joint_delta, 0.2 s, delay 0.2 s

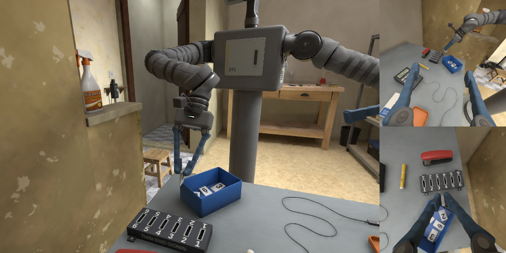R joints 81 8 -96 76 -147 83 38, 667 39 138, 46 4 -89, 22 -97 7, 6. L joints 4 65 6 89 -76 86 -97, 514 413 279, 41 -84 -36, -89 -45 1, 124. Camera 1058 305 394, -81 -51 -28, -53 85 -1

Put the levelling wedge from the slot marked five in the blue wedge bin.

R556452404634494579648494 L500500500500500500500500
